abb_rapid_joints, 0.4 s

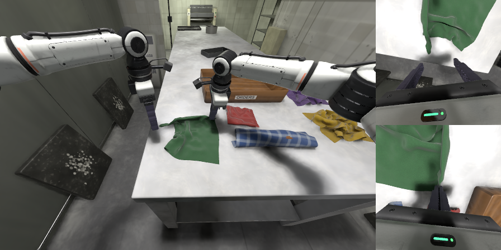R joints 96 20 -99 69 90 -79 -41, 604 -116 37, 17 0 -98, 98 1 17, 2. L joints 105 27 -100 79 103 -90 -18, 530 142 94, 0 0 -100, -94 -35 0, 100. Torso joints 398. Base. Head 0 45. Camera 152 0 430, 71 0 -71, 0 -100 0
T_ROB_R: MoveAbsJ [96.4,19.8,-99.3,69.4,90.5,-79.0,-40.7], vmax, fine, tool0;
T_ROB_R: g_MoveTo 1.8;
T_ROB_L: MoveAbsJ [104.7,26.8,-99.8,79.5,103.2,-89.5,-18.2], vmax, fine, tool0;
T_ROB_L: g_MoveTo 100.0;
Set_torso [398.0];
Set_base [0.0,0.0,0.0];
Set_head [-0.1,44.9];

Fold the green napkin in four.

T_ROB_R: MoveAbsJ [95.1,18.3,-99.7,66.8,89.7,-78.3,-41.2], vmax, fine, tool0;
T_ROB_R: g_MoveTo 25.8;
T_ROB_L: MoveAbsJ [104.6,26.8,-99.9,79.4,103.2,-89.6,-18.1], vmax, fine, tool0;
Set_head [-0.2,44.9];
